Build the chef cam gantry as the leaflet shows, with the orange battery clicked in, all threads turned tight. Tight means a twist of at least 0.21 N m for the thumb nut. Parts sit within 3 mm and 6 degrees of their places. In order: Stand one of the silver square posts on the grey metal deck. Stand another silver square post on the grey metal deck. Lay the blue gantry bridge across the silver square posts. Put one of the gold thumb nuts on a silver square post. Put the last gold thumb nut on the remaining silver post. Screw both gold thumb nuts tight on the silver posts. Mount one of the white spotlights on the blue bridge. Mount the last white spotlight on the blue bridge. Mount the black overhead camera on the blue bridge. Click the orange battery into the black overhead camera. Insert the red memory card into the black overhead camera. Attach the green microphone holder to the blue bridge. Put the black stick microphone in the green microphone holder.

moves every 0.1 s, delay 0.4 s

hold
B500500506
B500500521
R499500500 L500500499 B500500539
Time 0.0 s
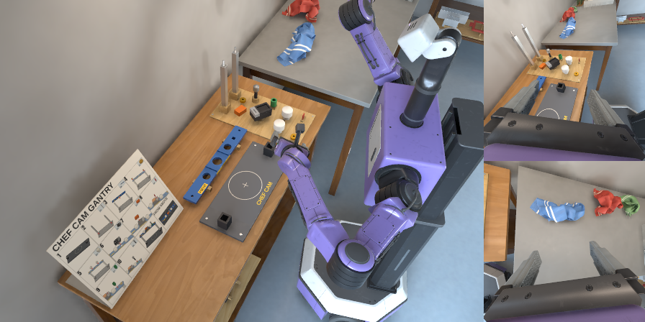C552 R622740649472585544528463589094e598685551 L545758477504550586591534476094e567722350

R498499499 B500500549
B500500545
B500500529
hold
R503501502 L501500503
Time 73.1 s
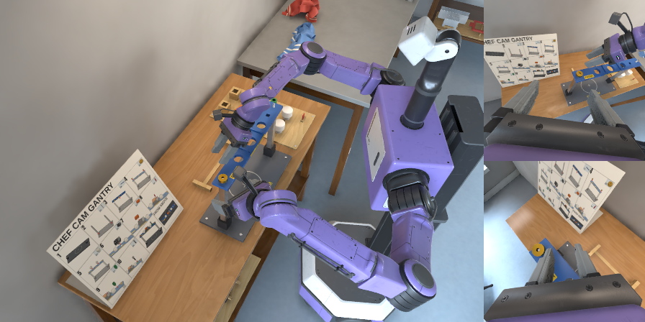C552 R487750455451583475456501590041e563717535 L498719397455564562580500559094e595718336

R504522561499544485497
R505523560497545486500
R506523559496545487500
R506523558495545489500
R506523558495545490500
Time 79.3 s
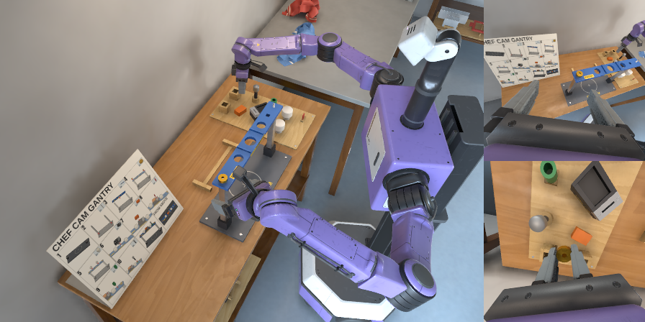C552 R508800590500600500496500400027e592738584 L498719397455564561580500559094e595718336

R517450441500478499500
R519452440500477499500
R522454439500477499500
R524456439500477500500
R527458439500478500500
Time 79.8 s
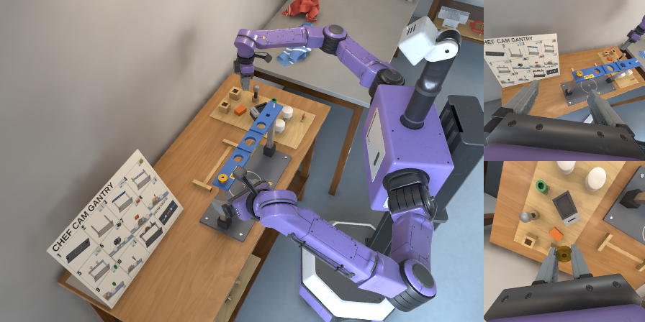C552 R510781572499600500521500402027e593732585 L498719397455564561580500559094e595717336

R529459439499478500500
R532460439499478499500
R533462440499478499500
R532467445500481499500
R529472452500485499500
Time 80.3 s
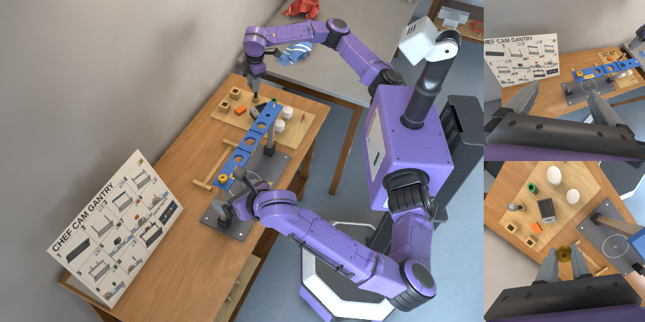C552 R518763549499600500548501412027e593725583 L498719397455564561580500559094e595717336

R524479462500489499500
R518485473
R512490484
hold
R503498496
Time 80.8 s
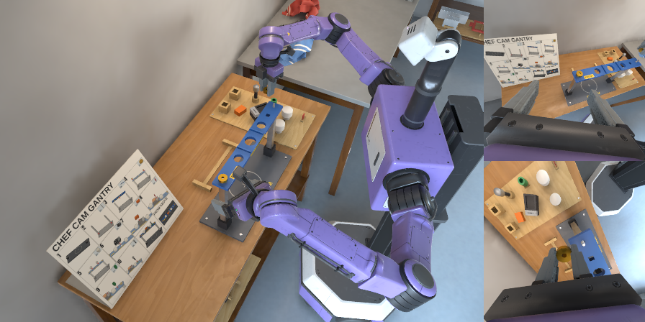C552 R530750528500600500569500428027e591718580 L498719397455564561580500559094e595717336

hold
hold
hold
hold
R501509501
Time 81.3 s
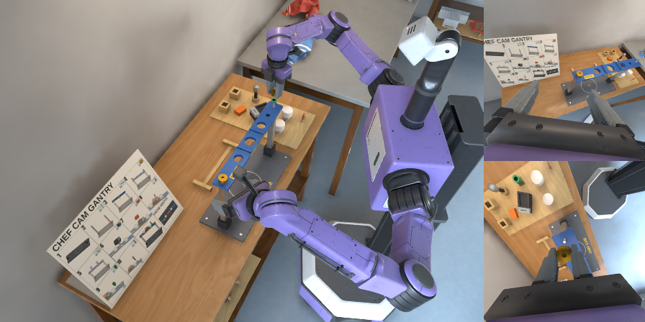C552 R534746521501600500573500432027e590715578 L498719397455564561580500559094e595718336

R501518501
R501524501
R501525500
R501521500500500501500
R501516500
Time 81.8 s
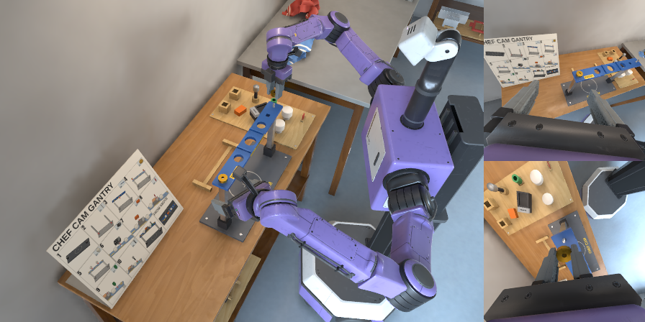C552 R535747521500600500573500432027e590715578 L498719397454564562580500559094e595718336

R501513500
R501511500
R500510500
R500510500
hold
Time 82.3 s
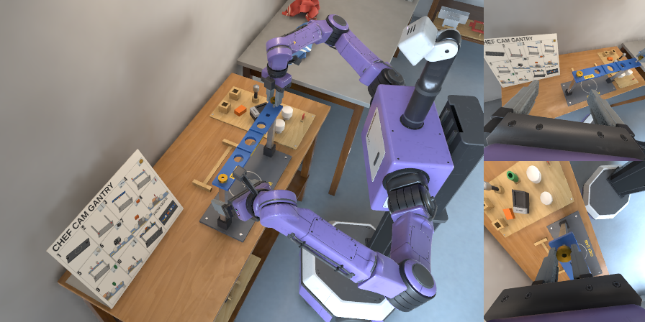C552 R535755521500600500573500432027e591720580 L498719397455564562580500559094e595718336

R500510501
hold
hold
hold
R499504501
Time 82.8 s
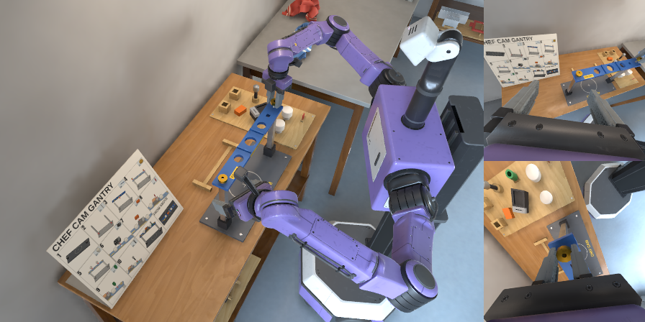C552 R535756520499600500573501432027e591721581 L499719396454564562580500559094e595717336

R499497501
R499493501
R500489501
R501489500
hold
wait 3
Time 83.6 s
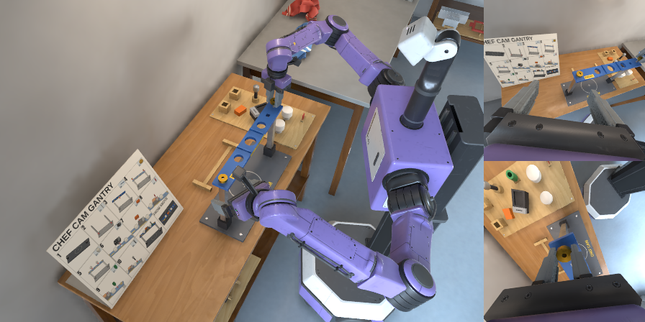C552 R535755521500600500573500432027e591720580 L498719397455565561580500559094e595718336

hold
hold
R500503500
R499508501
R499511501
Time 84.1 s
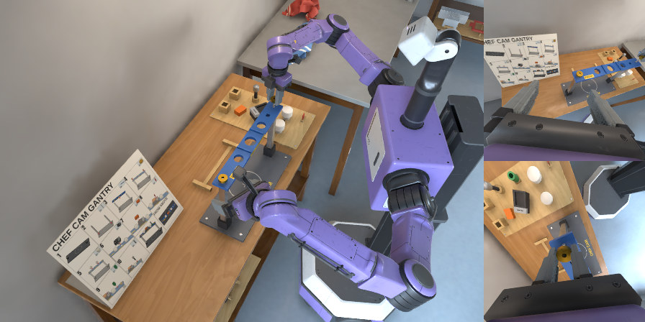C552 R535753521500600500573500432027e591719580 L498719397455564561580500559094e595717336

R499512501
R500511500
R500511500
R500508500
hold
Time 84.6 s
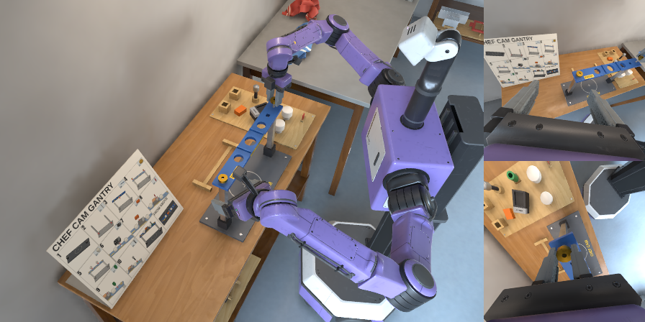C552 R535755521500600500573500432027e591720580 L498719397455564561580500559094e595717336

hold
hold
R500502500500500500514
hold
hold
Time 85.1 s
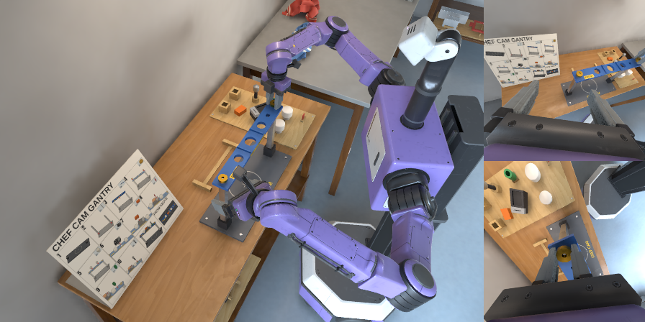C552 R535758521500600500573500432027e591722581 L498719397454564562580500559094e595717336

hold
R500499500500490500500 L499502503497495498500
R500500500500474500500 L496506508492486493500
R500500501500454500500 L494511514487474486496
R500500501500437500500 L493514518483461479500
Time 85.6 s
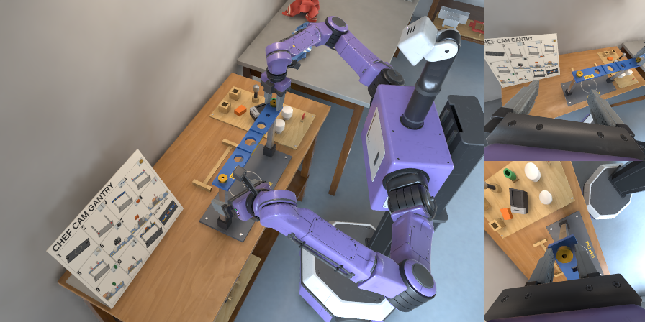C552 R535759521500600500573500432041e591722581 L498719397455564561580500559094e595718336

R500500502500426500500 L494516520482451474490e473448541
R500500501500420500500 L495516520484444471500
R500500501500418500500 L496516521488440470490
R500500500500416500500e502494499 L496517523493437471500
R500500500500416500500 L497517527498435474489
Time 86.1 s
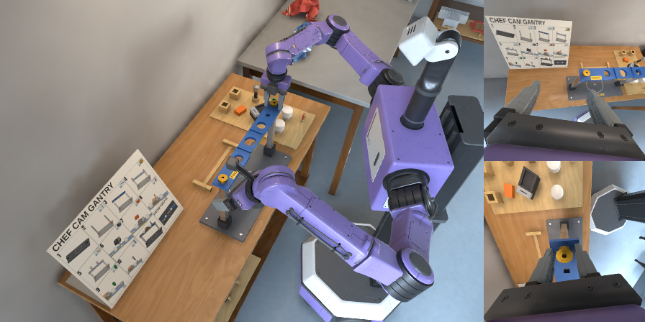C552 R535759521500600500596500472041e591721581 L496722400452578540562498578079e592711339

R500500500500416500500 L498517530502434477500
R500500500500416500500 L498517532505434481491
R500499500500416500500 L497517533508433485500
R500500499500415500500 L496518534509432489500
R500499499500415500500 L495519534509432492500
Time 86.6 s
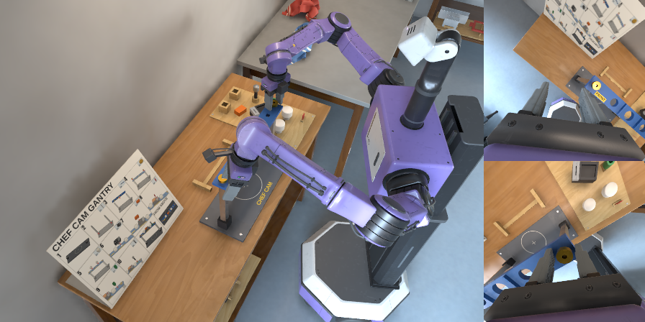C552 R535759521500600500571500571041e592718581 L495729409473596498487498599059e579693362

R500500499500416500500 L494520534508431495500
R500499500500416500500e502495499 L493521534506431497500
R501500500500416500500 L493522533505431499500
R500500500500416500500 L492524532504431500500
R500500500500416500500 L493526529503432501500
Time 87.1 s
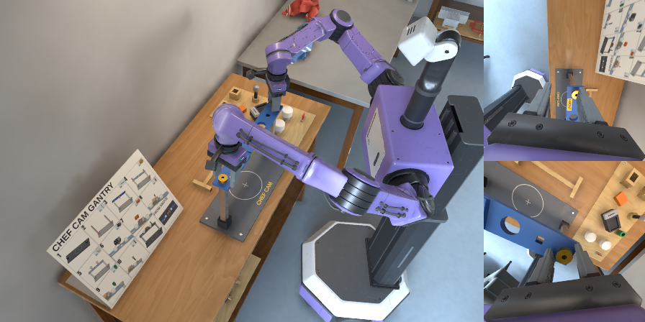C552 R535759521500600500469500595041e593714580 L493735421496600495415499553050e568692380

R500500500500416500500 L494527526502434501500
R500500500500419500500 L495530520501444501500
R500500500500424500500 L497533514500458500500
R500500500500436500500 L498533509500473500500
R500499500500450500500 L499530504
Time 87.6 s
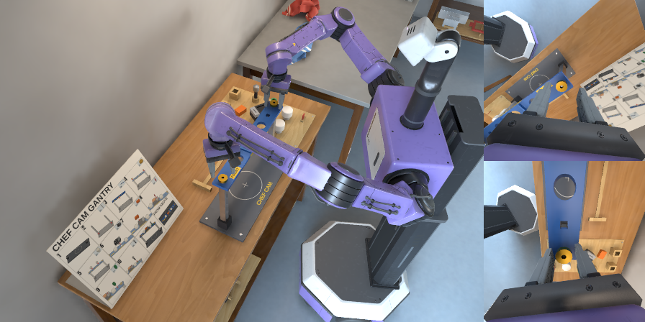C552 R535759521500600500401500517041e594712580 L491744434500600499406499467050e562697388

R500499500500467500500 L499523502
R501499500500481500500
R501500500
hold
hold
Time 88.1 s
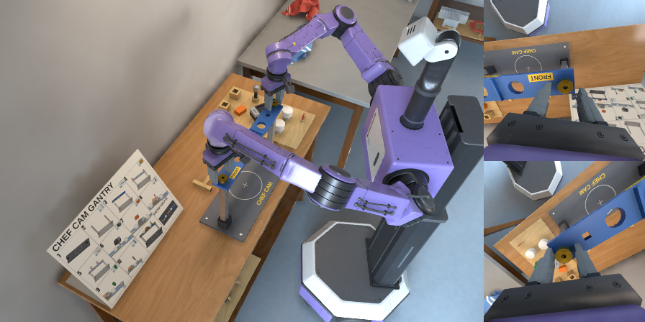C552 R534759521499600500424499435041e595710579 L489756438500600499431499428050e558702390

hold
hold
R500499500 L503500496500500500490
R500498500500500499460 L505500494501500499460
L505499494501500499460
R500498500 L504499496501500499490
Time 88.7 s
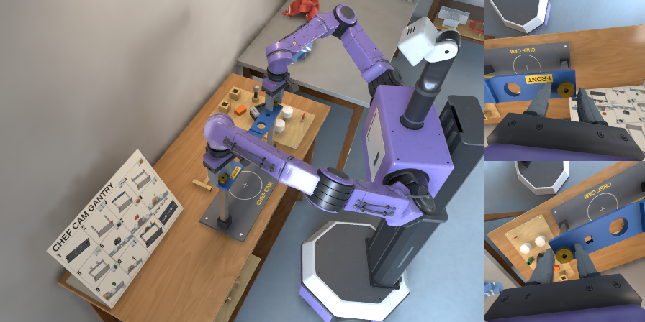C552 R535759521499600500432499426041e595710579 L489758438499600499432499427050e558704389

L503500498500500500490
R501498500500503500500 L502500499500503500490
R501498500500515500500e498503501 L501500499500516500500
R501499500501531500500 L501500499500533499500
R500500500501549500500 L500500499500551499500
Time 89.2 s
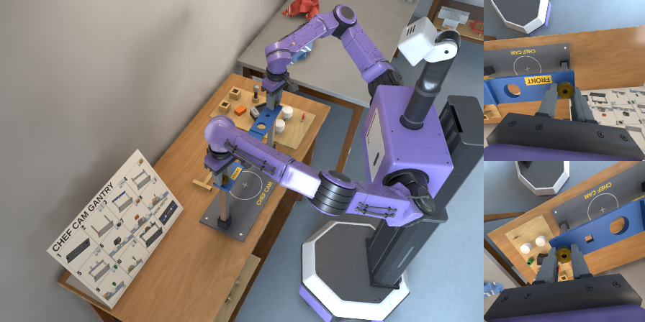C552 R534759521500600500432500426027e595710579 L490758437500600500432500427028e558703387

R500501500500562500500 L500500499499565499500
R500501500500570500500 L500500499499573500500
R501500501500574500500 L500500499500577500500
R501500501500575500500 L500500498500578500500
R501500501501576500500e498508502 L500500498500579500500
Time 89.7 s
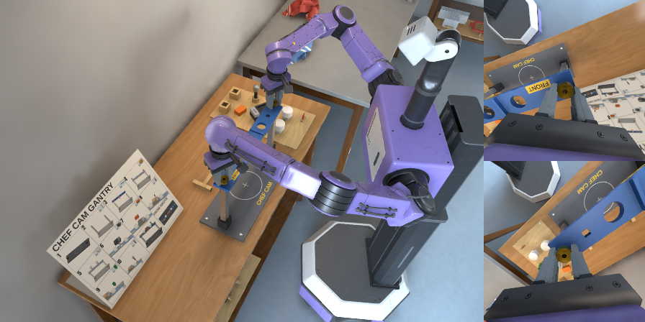C552 R535758521500600500413500451027e595710579 L491758437500600501411500454028e558703386

R501500501501576500500 L499500498500579500500
R501500501501576499500 L499500498500579500500
R501501501500576499500 L499500498500579500500
R501501501500576500500 L499500498500580501500
R501501501500576500500 L499500498500580501500
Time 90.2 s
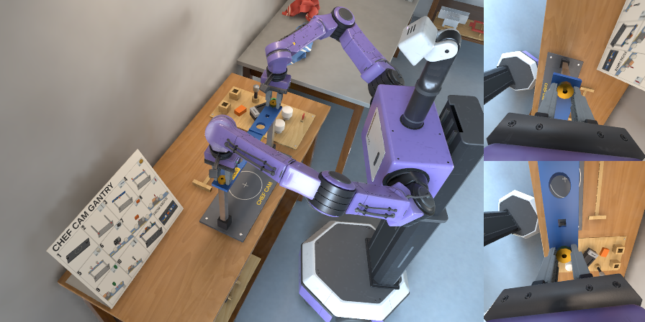C552 R534758521500600500410500543027e594712580 L491758437500600500413500549028e558703386

R501500501500576500500 L499500499500580501500
R500499501500576500500 L498500499500579501500
R499499500500576500500 L499500500500579500500
R500499500500576500500 L499500500500579500500
R500499500501576500500e496508500 L500500501500579500500
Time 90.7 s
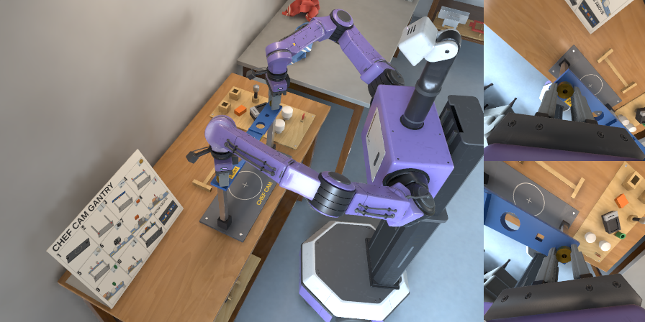C552 R535759521500600500486500599027e593715580 L491759437501600500498500600028e558704386

R500499500500576500500 L500500501501580500500
R500499500500576500500 L500500501501580500500
R500499500500576500500 L500500500501580500500
R500499499501576500500 L501500501501579500500
R500499499501576500500 L501500501501579500500
